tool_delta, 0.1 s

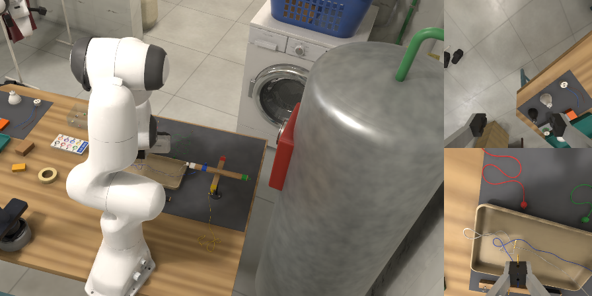R -205 1154 1062, 0 100 5, 100 0 4, 1. L -735 991 1563, 4 100 5, 55 2 -84, 80. Camera 1218, 5 72 70, 100 -7 0

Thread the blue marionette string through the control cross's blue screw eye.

R492511517500501501499 L500500500
